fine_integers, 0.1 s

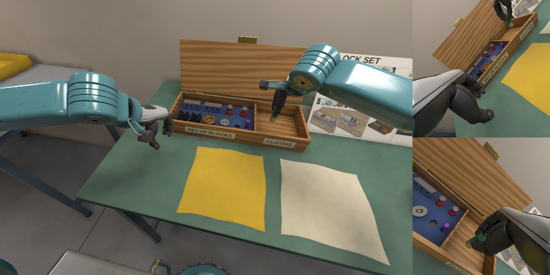R 620 -122 152, 3 0 -100, 100 -9 3, 13, tips 15 34 124, 21 60 125, 4 62 125. L 427 206 144, 0 0 -100, -98 18 0, 40, tips 15 -19 124, 21 -74 125, 4 -74 126. Base. Head 12 48. Camera 148 16 493, 66 14 -74, 21 -98 0
61962,-12230,15247,22993,21047,304,1261,1480,3366,12382,2137,6037,12496,418,6218,12547,42694,20611,14384,-20069,24155,24,3982,1510,-1919,12428,2140,-7388,12548,381,-7415,12550,0,0,0,2111,8356

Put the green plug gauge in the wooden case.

63026,-7811,15287,22305,21709,448,0,1741,4969,11874,2070,5103,12177,414,5604,12299,42688,20622,14385,-20070,24162,10,3998,1523,-1889,12433,2140,-7382,12550,379,-7408,12554,0,4,0,2115,8349
